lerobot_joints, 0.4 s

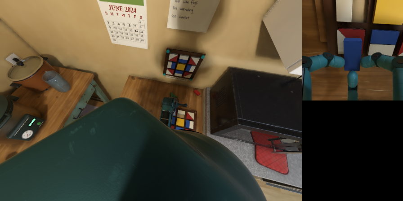R joints -42 2 103 -19 -70 -150, 376 226 69, -1 1 -100, -97 -23 1, 25, tips 0 -25 137, 21 12 138, -11 6 132. Torso joints 831. Base. Head 54 62. Camera 68 52 846, 27 37 -89, 81 -59 0
{"j1.pos": -42.4, "j2.pos": 2.3, "j3.pos": 102.9, "j4.pos": -19.0, "j5.pos": -70.4, "j6.pos": -149.7, "grip.pos": 17, "thumb_x.pos": 0.0, "thumb_y.pos": -25.0, "thumb_z.pos": 137.2, "index_x.pos": 20.6, "index_y.pos": 11.9, "index_z.pos": 137.6, "middle_x.pos": -11.2, "middle_y.pos": 6.5, "middle_z.pos": 132.1, "t1.pos": 830.9, "forward.pos": 0.0, "left.pos": 0.0, "turn_left.pos": 0.0, "pan.pos": 53.7, "tilt.pos": 62.4}

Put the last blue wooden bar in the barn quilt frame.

{"j1.pos": -28.8, "j2.pos": 1.5, "j3.pos": 100.8, "j4.pos": -12.9, "j5.pos": -64.4, "j6.pos": -160.2, "grip.pos": 7, "thumb_x.pos": 0.0, "thumb_y.pos": -17.5, "thumb_z.pos": 132.8, "index_x.pos": 11.1, "index_y.pos": 5.4, "index_z.pos": 131.1, "middle_x.pos": -12.7, "middle_y.pos": 7.2, "middle_z.pos": 132.7, "t1.pos": 830.9, "forward.pos": 0.0, "left.pos": 0.0, "turn_left.pos": 0.0, "pan.pos": 53.6, "tilt.pos": 62.4}
